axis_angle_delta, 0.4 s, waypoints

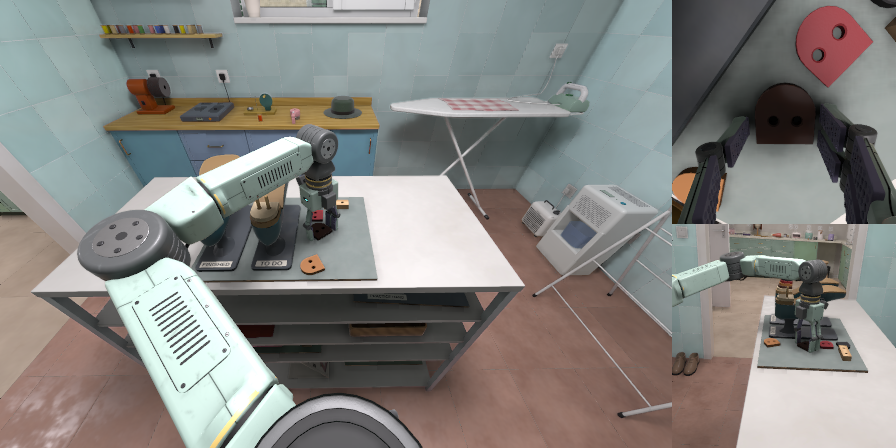R 739 56 889, 0 0 -100, 68 -73 0, 65. Camera 240 2 1343, 75 2 -66, 2 -100 0

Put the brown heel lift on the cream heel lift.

gripper: 4.4
